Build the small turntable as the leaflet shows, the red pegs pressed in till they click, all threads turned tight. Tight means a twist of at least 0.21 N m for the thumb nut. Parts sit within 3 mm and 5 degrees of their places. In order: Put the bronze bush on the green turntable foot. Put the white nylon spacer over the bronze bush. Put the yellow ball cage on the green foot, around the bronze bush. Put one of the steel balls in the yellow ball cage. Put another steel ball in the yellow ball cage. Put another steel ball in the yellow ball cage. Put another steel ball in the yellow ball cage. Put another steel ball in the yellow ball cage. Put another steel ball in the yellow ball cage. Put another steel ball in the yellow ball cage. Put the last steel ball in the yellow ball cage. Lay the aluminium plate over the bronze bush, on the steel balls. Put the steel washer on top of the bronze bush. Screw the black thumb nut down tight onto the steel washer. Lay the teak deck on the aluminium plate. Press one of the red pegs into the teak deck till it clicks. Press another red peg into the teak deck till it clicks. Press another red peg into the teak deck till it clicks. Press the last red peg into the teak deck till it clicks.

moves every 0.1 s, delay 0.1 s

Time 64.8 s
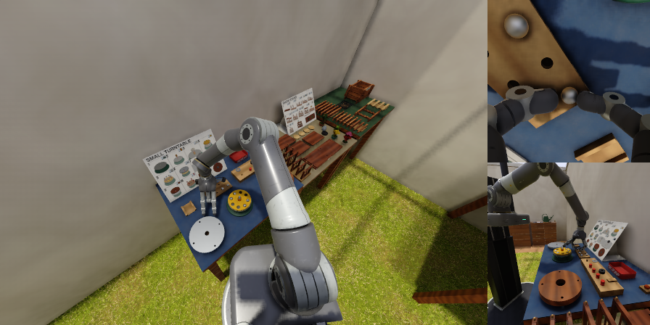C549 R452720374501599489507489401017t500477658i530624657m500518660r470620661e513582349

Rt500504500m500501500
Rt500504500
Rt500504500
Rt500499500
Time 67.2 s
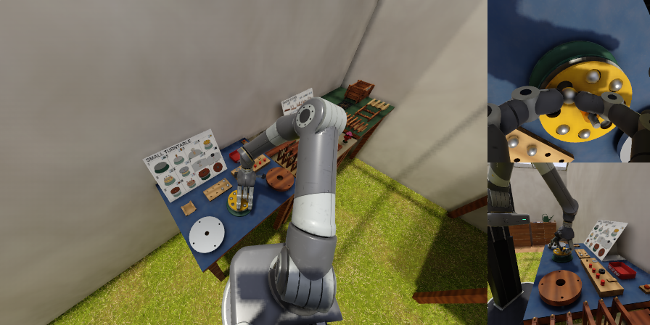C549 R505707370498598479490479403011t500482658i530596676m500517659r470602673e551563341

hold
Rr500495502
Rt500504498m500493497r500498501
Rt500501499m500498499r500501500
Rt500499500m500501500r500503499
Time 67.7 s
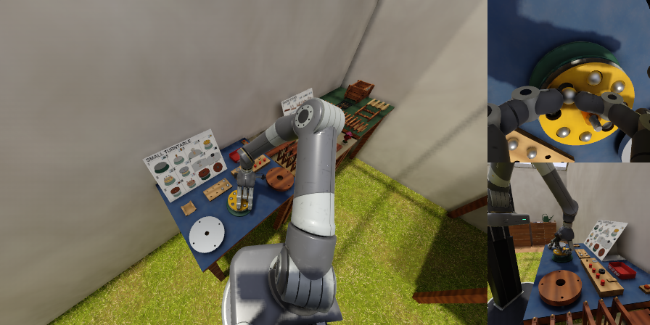C549 R505708370498598479490479403011t500482658i530594676m500517660r470596676e551564341

Rt500498500m500502500r500502499
Rt500496500m500504500
Rt500490500i500513494m500509500r500512493
R500499500i500517491r500516490
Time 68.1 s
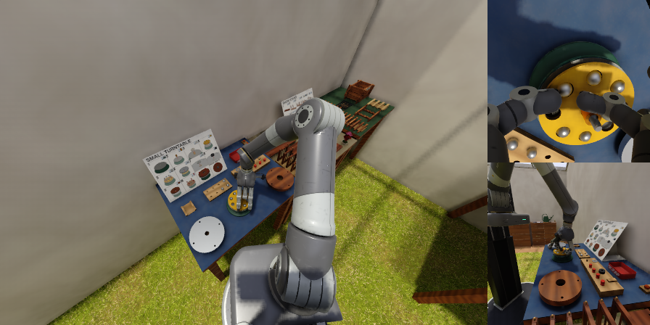C549 R505708370498598479490479403019t500478658i530597675m500521660r470600674e551564341

R500493500i500520488r500516490
R498486502i500516489r500514490
R491486508501502500500i500513490r500511492
R482491516502503500500i500509493r500508493
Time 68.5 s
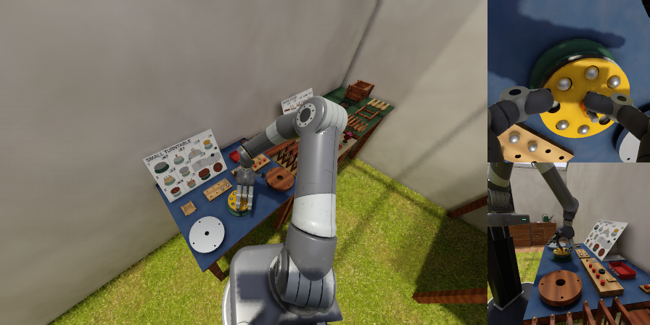C549 R504704371498598480489480403030t500472657i530617663m500526660r470618662e551562340

R473497524502503500500r500505496
R468502529502504500500
R465506530503505500500
R464508531503505500500
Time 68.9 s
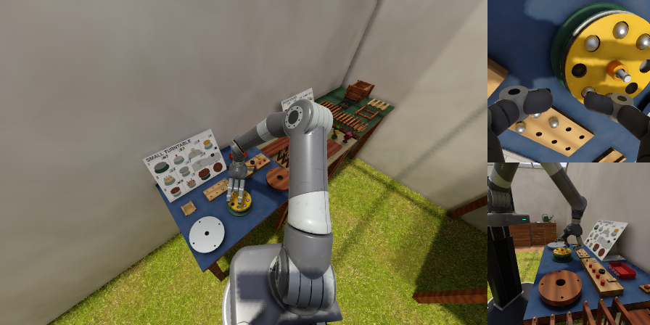C549 R492703382497598483484482403031t500471658i530624657m500526660r470625657e545565343

R465510531503504499500
R466513531504504499500i500500499
R469516528504504500500
R474517523504504500500i500501499
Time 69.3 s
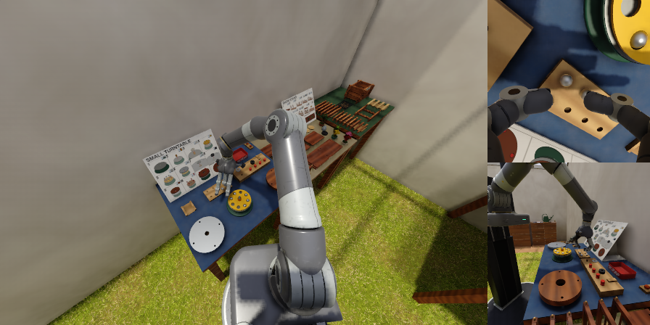C549 R476708396497599487477486404031t500471658i530623658m500526660r470625657e533576349

R483517516503503500500
R489515510502502500500
R496509505
R500503501
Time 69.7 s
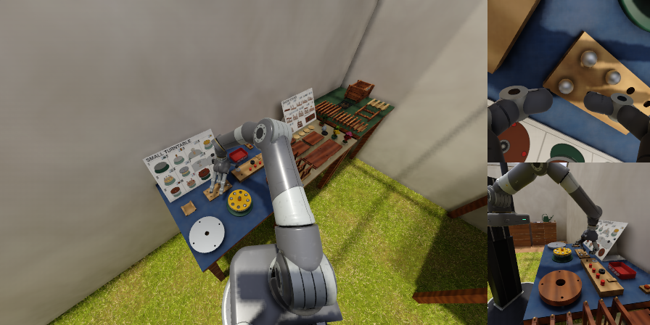C549 R469715402497599489473489404031t500471658i530625657m500526660r470625657e525585352

R501500500
hold
R500501500t500504500m500496500
R501505500t500505500
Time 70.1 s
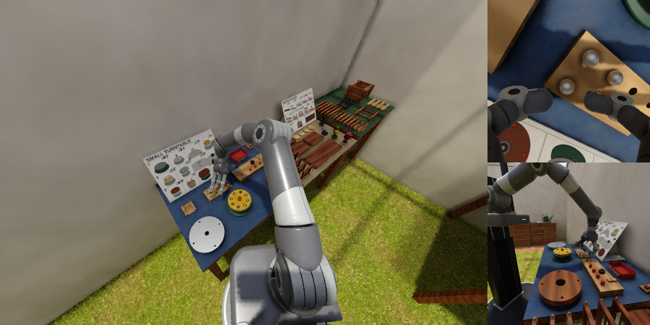C549 R469716402497599490473489404031t500471658i530625657m500526660r470625657e524586353

R501509500m500496500
R500510500t500504500m500496500
R500509500m500496500
R501506499t500503500m500496500
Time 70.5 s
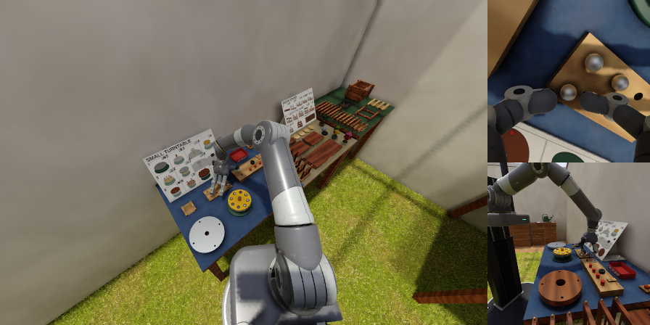C549 R469719402497599490473489404021t500476658i530625657m500521660r470625657e524588353

R500504500t500503500m500496501
R500502500t500504500m500496501
Rt500504500m500500501
Rt500504500m500501500
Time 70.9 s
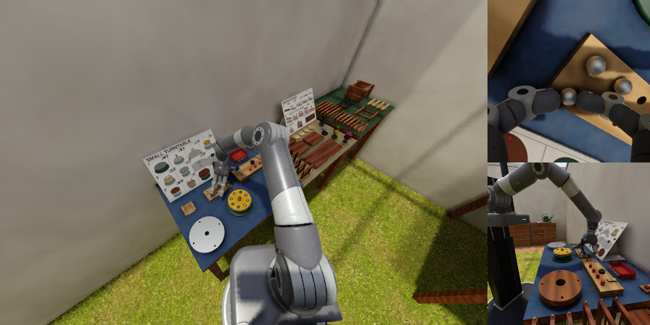C549 R469721402497599490473489404014t500479658i530625657m500517661r470625657e524589354

Rt500501500
Rt500500499i500498501m500494498r500499501
Rt500502498i500494505m500490496r500496504
Rt500504497i500493506m500488495r500491507
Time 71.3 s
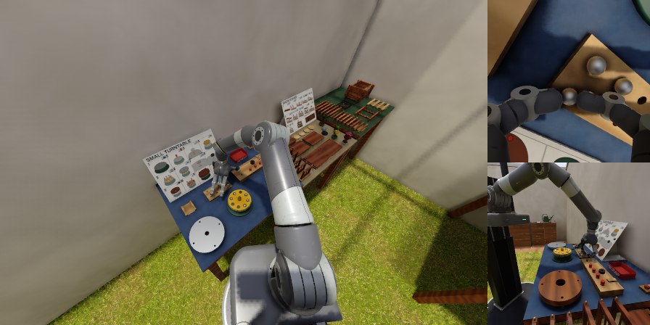C549 R469721402497599490473489404013t500481658i530623658m500517660r470624657e524589354

R500499500t500505497i500492506r500491507
R500493500t500506497i500492506r500492506
R501485498i500492506r500492506
R503477491501500500500i500492505r500492505
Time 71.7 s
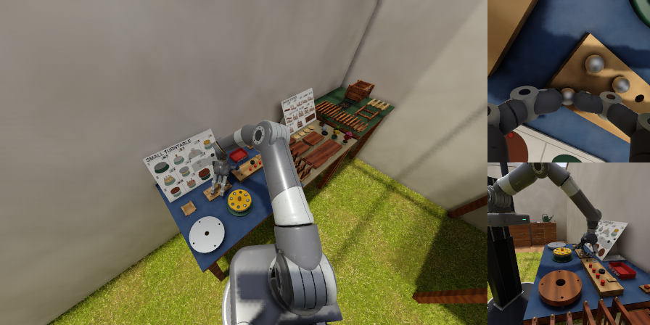C549 R469719402497599490473490404011t500481658i530614665m500515660r470614665e524588353

R507472483i500492505r500492505
R510470472502500499500i500492505r500492505
R513472463502500499500i500492505r500492505
R515475458502500499500i500492504r500493504
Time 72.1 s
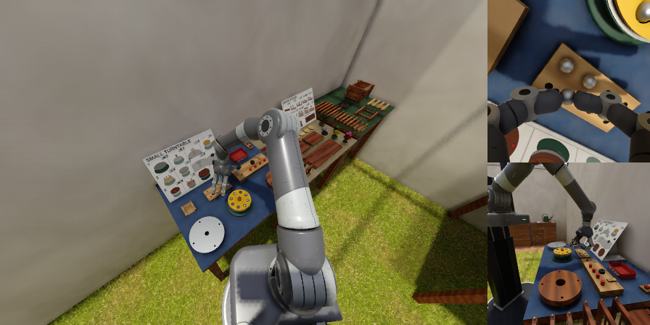C549 R473707393498600493473493404011t500481658i530605671m500515660r470604672e527575348

R516480456502500499500i500493503
R516485455502500499500i500495502
R516490454501500499500i500496502r500498501
R516497453501500499500
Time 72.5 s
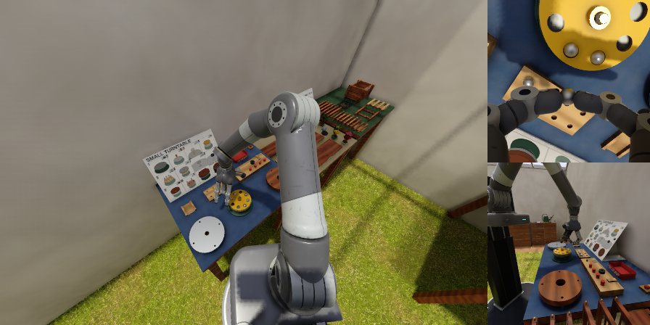C549 R480699373499600498472497404010t500481658i530597675m500515660r470599675e531557336

R515506456501500499500
R511516468501500499500
R507523480501500499500
R503522491
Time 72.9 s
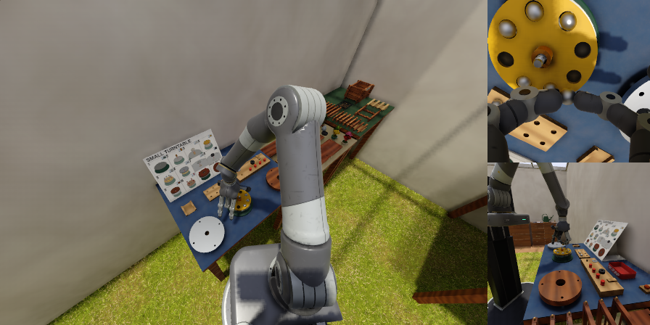C549 R485703357500600500472500404011t500481658i530594676m500515660r470598675e529549329

R501516497
R501508500
hold
hold
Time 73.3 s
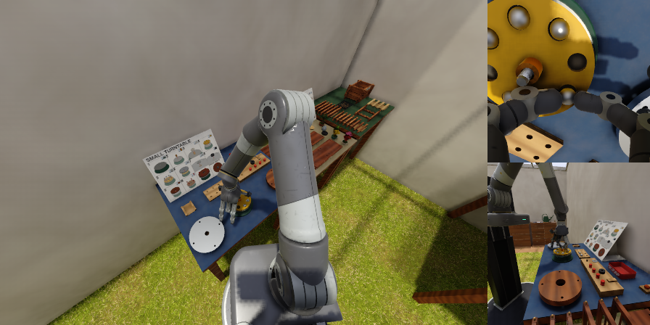C549 R486709355500600500472500404011t500481658i530594676m500515660r470598675e525552331

hold
Rt500503498m500495498
Rt500499500m500499500
Rt500498500m500501500
Rt500497500m500503500
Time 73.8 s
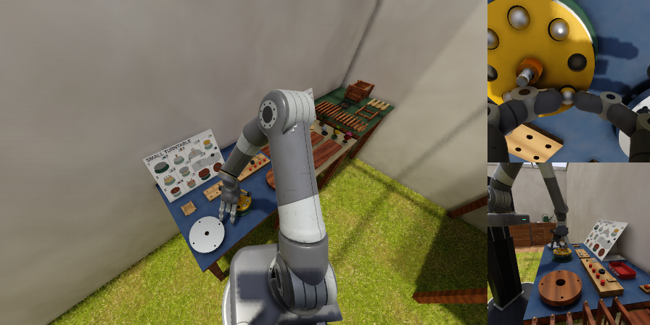C549 R486709355500600500472500404011t500480658i530594676m500515660r470598675e525552331

Rt500493500i500509496m500508500r500508496
R500498500t500492500i500519490m500511500r500516491
R500492500t500493500i500523486r500516490
R499487502i500519487m500505500r500511492
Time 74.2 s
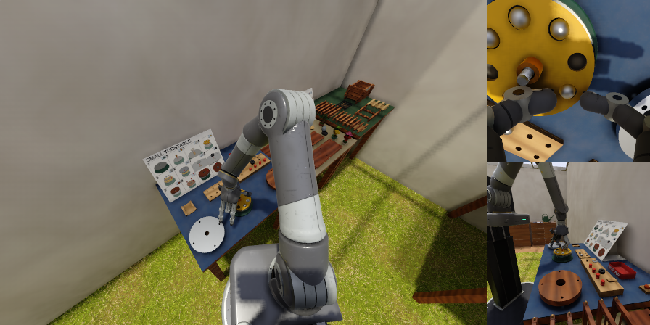C549 R486708355500600500472500404026t500474658i530607670m500523660r470609670e526552331

R494488511499498501500r500505496
R488492521498497501500i500507494r500506495
R483499530497496500500i500504496r500514488
R479505537497495500500r500513489
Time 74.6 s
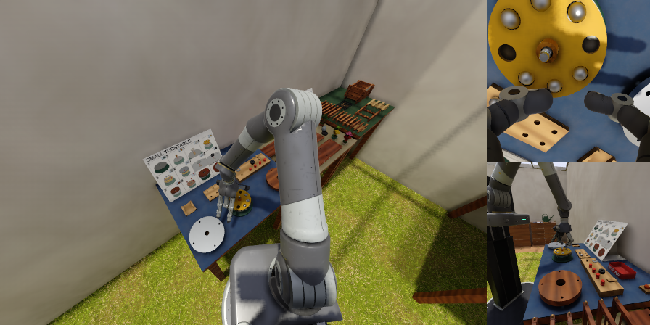C549 R482704362499600498475498403032t500471658i530622660m500527660r470613667e529552332

R477509540497494501500i500504496
R478512540497494501500i500503497r500503497
R480515536497494501500r500504496
R483518530497495501500
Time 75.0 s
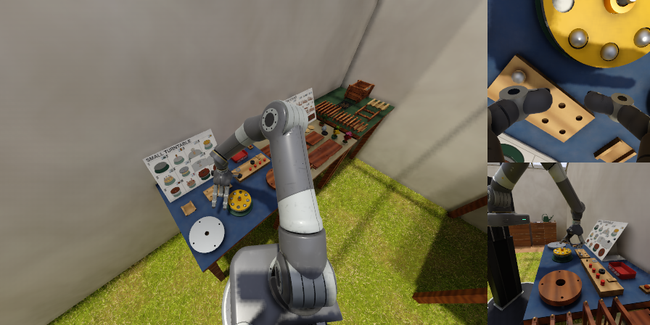C549 R473708379499600492484492402032t500471658i530620661m500527660r470620661e528565342

R488518521498496501500i500503497r500503497
R493516513r500503497
R497509506501499500500i500503497
Ri500506495r500503497
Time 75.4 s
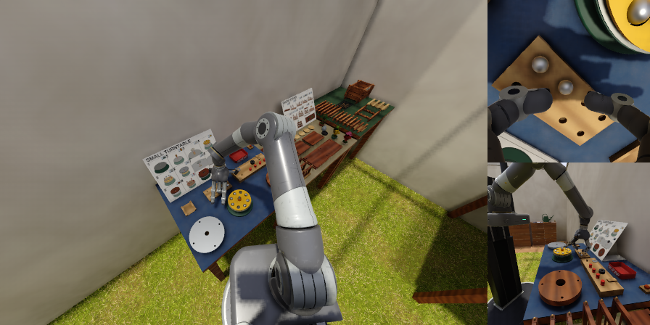C549 R468715387499599489489489401032t500471658i530618662m500527660r470619662e525578350

Rr500503497
Ri500505496r500503497
R500501500t500504500i500503497m500496500r500507494
R500505500t500505500m500495500
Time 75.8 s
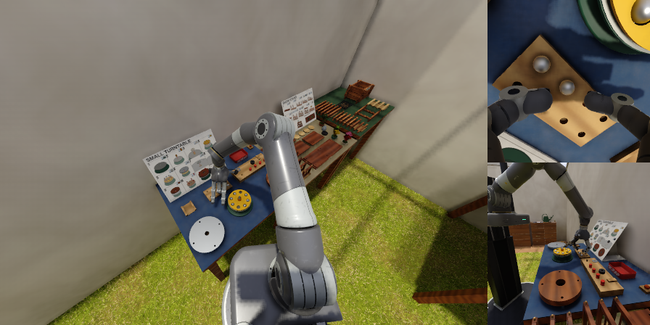C549 R468715387499599490490490401032t500471658i530623658m500526660r470617664e525579350

R500509500t500505500m500495500
R500510500t500504500m500495500
R500509500t500503500m500495500
R500506500t500503500m500495500
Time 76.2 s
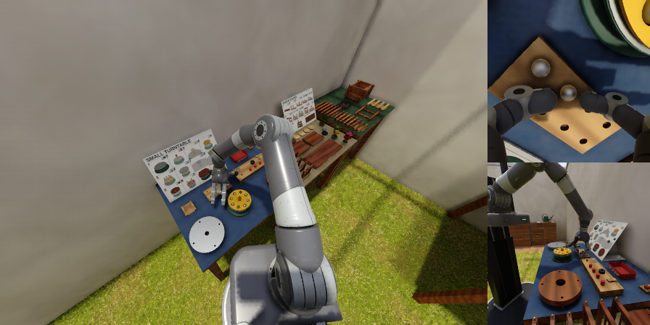C549 R468719387499599490490490401021t500476658i530624657m500520660r470624657e524581351

R500503500t500503500m500495500
R500501500t500504500m500495500
Rt500504500m500500499
Rt500504500m500501500
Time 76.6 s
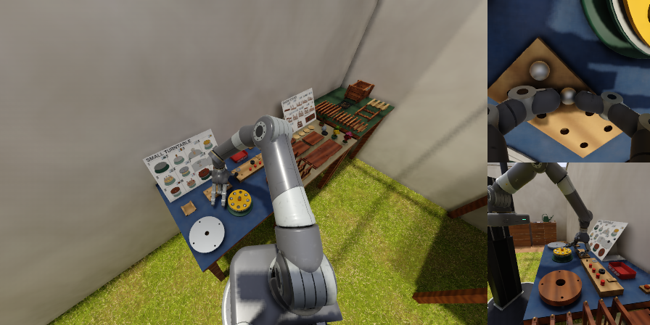C549 R468720387499599490490490401013t500479658i530625657m500516660r470625657e524582351

Rt500505499
Rt500501498i500499501m500495498r500499500
Rt500502497i500493506m500491496r500496503
Rt500503497m500488494r500492506
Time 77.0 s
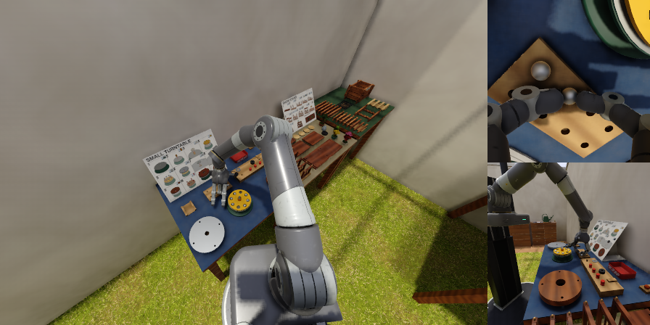C549 R468720387499599490490490401012t500482658i530624657m500517660r470623659e524582351

Ri500492506m500489495r500492506
R500494501i500492506r500495504
R501487500500501501500t500505498i500492506r500498502
R505478498499505501500t500505497i500492505r500499500
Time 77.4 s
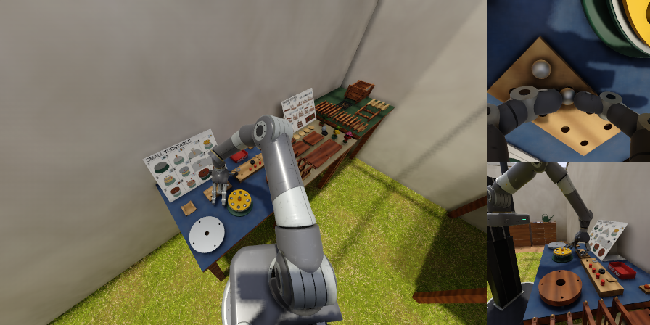C549 R468719387499599490490490401011t500481658i530614665m500515660r470609670e524581351

R510472496498509500500i500492505
R518471492497513500500i500492505r500497501
R526474489496515501500i500492505r500494504
R532478487496515501500i500492505r500492505
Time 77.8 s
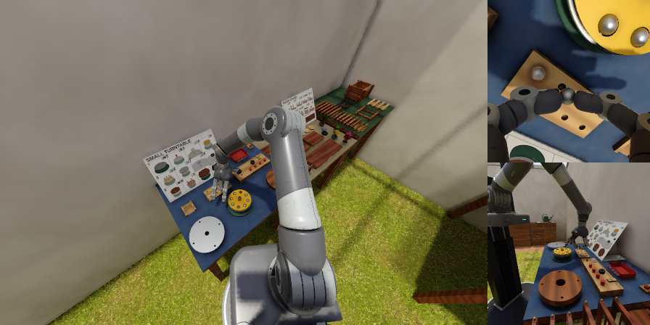C549 R474707385496599488474487404011t500481658i530605671m500515660r470607670e530572347

R535484485496515501500
R536491484496516501500r500498501
R536498485497515501500
R530507488497513501500i500500499r500500499
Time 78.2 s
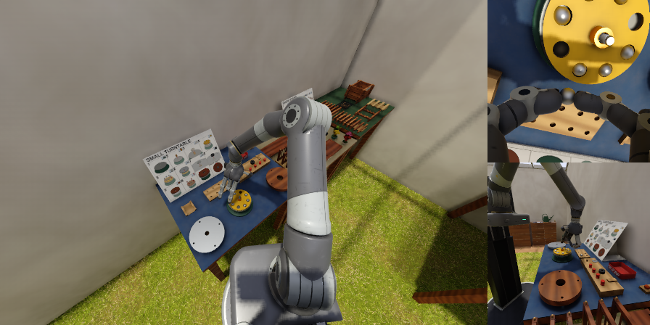C549 R489701378491598484452482414011t500481658i530598675m500515660r470601674e542563341

R521513491498510501500
R510515495498505501500i500499500r500498501
R503513498499501500500i500497501r500495502
R500507500
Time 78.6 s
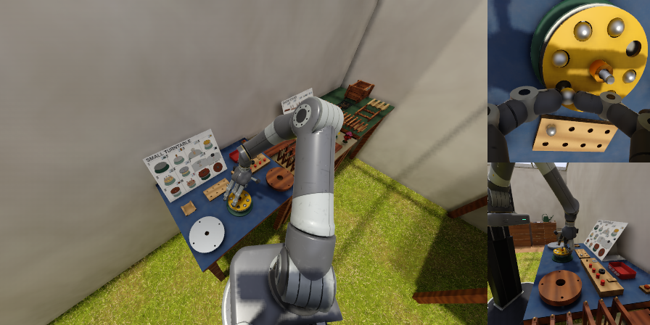C549 R497707375487598483443479421011t500481658i530597675m500515660r470600674e549563340

hold
hold
hold
Rt500503499m500495498
R500500500500501500500t500501500m500499500
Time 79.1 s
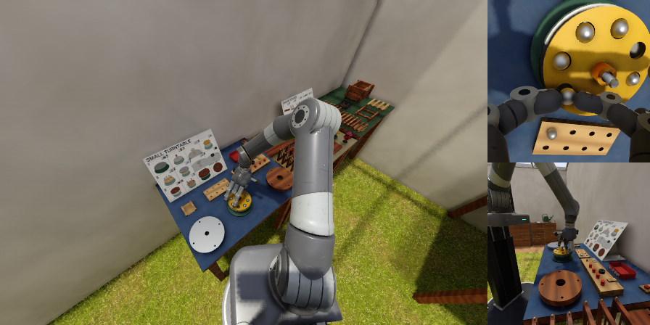C549 R497708375488598483443479421011t500481658i530595676m500515660r470595676e549564341

Rt500498500m500501500
Rt500497500m500503500
Rt500494500i500506497m500507500r500506497
R500499500t500492500i500516492m500510500r500516491
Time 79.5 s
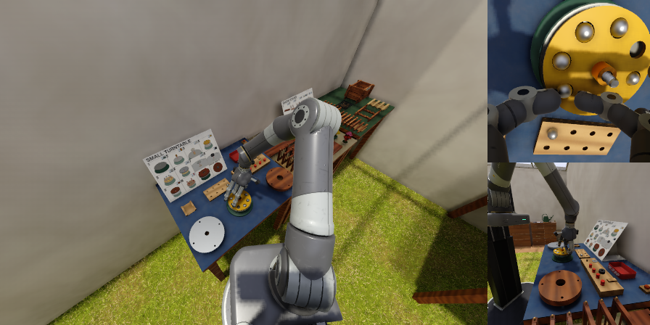C549 R497708375488598483442479421014t500479658i530595676m500517660r470595676e549564341

R500492501t500493500i500517491r500517491
R497486503i500516490m500505500r500516490
R490489509501501499500i500514490r500514490
R481496517502502498500i500512490m500501500r500512491
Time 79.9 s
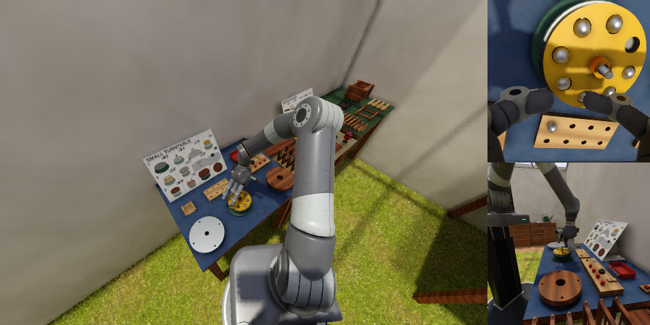C549 R496704376488598483442479421030t500472658i530614666m500526660r470614666e549562340

R472505525503503498500i500508493
R468512529504503498500i500503497r500504496
R469517528504503497500i500503497
R472520525504503497500i500503497r500501499
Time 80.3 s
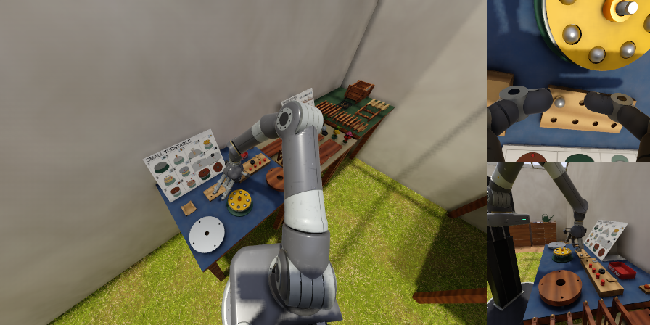C549 R484707387490599488438485423032t500471658i530620661m500526660r470623659e539567344

R481521517503503498500r500503497
R490518510502502499500i500503497r500503497
R497510504i500503497r500505496
R499503501i500503497r500503497
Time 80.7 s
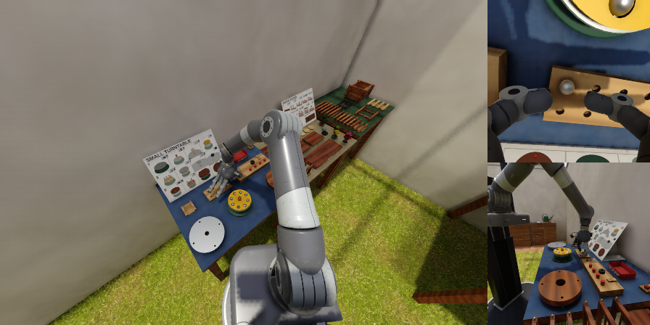C549 R476715394493599491435489425032t500471658i530618663m500526660r470620661e529576349

R500500500501500500500i500503497
R500500500r500504496
R500501500t500504500i500509493m500496500r500504496
R500505500t500505500m500495500
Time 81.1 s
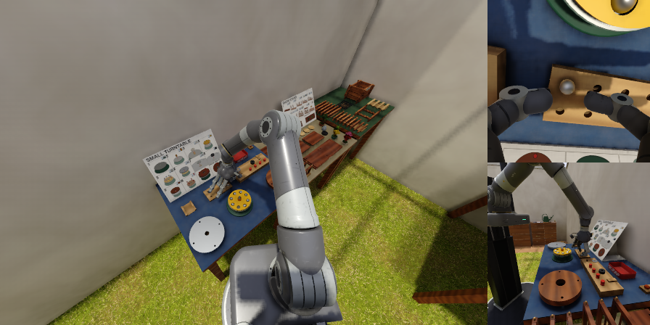C549 R476715394493599492435489425032t500471658i530616665m500526660r470620661e529576349

R501510499t500505500m500495500
R501511499t500504500m500495500
R500509500t500503500m500495500
R500505501t500503500m500495500
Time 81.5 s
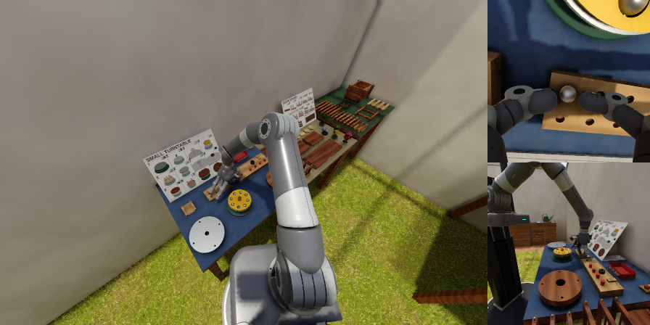C549 R476719394493599492435489425020t500476658i530623658m500520660r470620661e528578350

R500503500t500503500m500495500
Rt500504500m500495500
Rt500504500m500501500
R501501500t500505500m500501500
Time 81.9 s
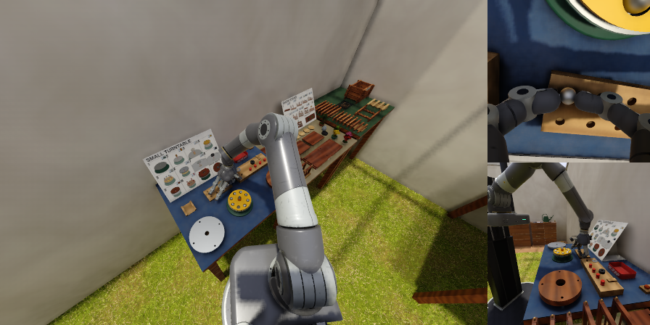C549 R476720394493599492435489425013t500479658i530623658m500516660r470620661e528580351

Rt500500499m500498499
Rt500501498i500499500m500493497r500504497
Rt500502497i500496503m500489495r500499500
Rt500504497i500492506m500489495r500495504
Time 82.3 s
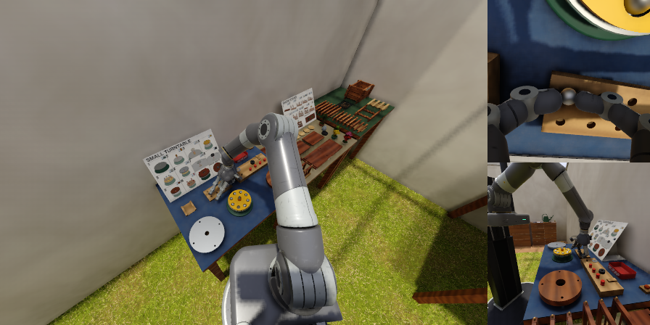C549 R476721394493599492435489425012t500481658i530621660m500516660r470621660e528580351

R501499501i500493506r500492506
R501493500t500505498i500495504r500492506
R501484498i500497502r500492506
R504475490501500500500r500492505
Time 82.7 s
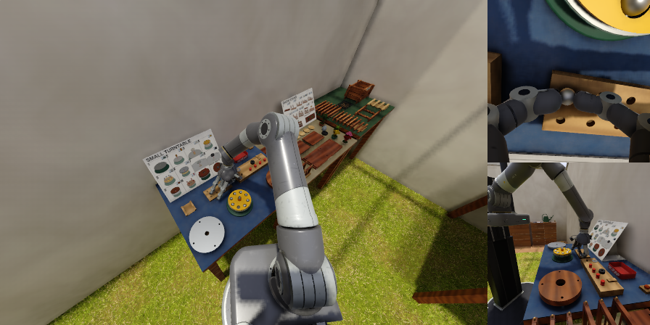C549 R477719393493599492435489425011t500481658i530611668m500515660r470613667e528579350

R508469481501500499500i500498501r500492505
R511466472501500498500i500498501
R514465465502500498500i500497502r500494503
R516468460i500495503r500495503
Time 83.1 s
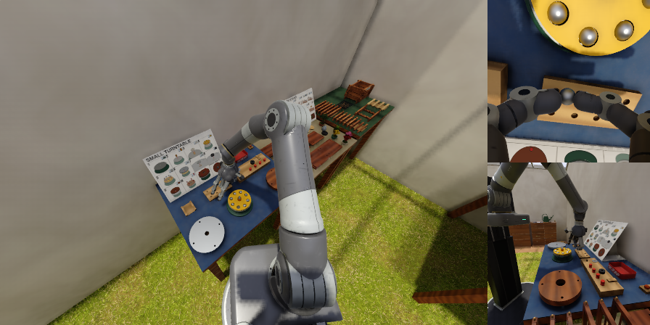C549 R480705384495600495435492425011t500480658i530608670m500515660r470604672e531565342

R518472457501500498500
R519478456501500498500i500498501r500496502
R518486455501500498500i500498501r500498501
R517501457501500498500
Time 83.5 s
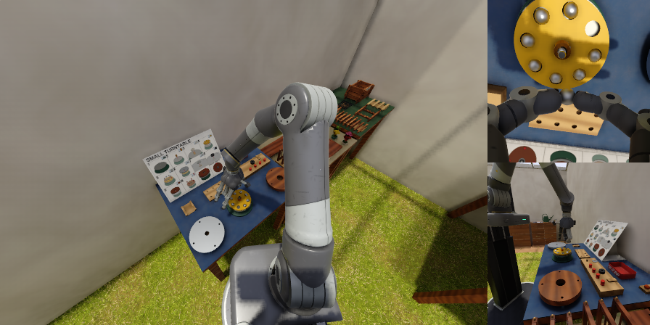C549 R489694365497600498434496425011t500480658i530603673m500515660r470599675e534547327

R515515464501500498500i500498501r500499500
R510527476500500498500
R505533487
R502528495500500499500i500498501r500497501
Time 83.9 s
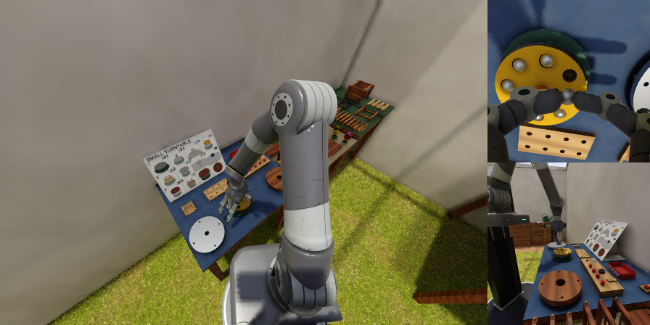C549 R494702352499600500434499425011t500480658i530602674m500515660r470597675e530544323

R501518499
R500508500
hold
R500500500
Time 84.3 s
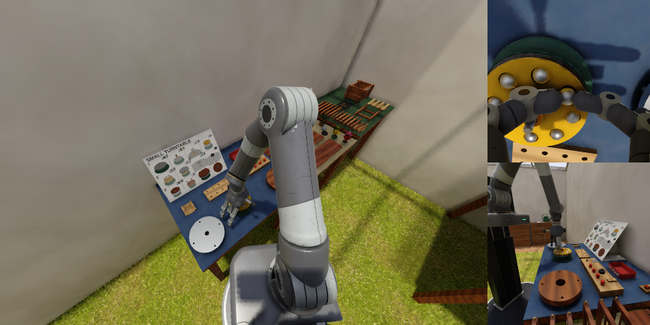C549 R494709351500600500434500425011t500480658i530600674m500515660r470595676e525549327

Ri500498501
Rt500504498i500499500m500493497
Rt500501499m500497499
Rt500499500i500501499m500501500
Rt500498500m500502500
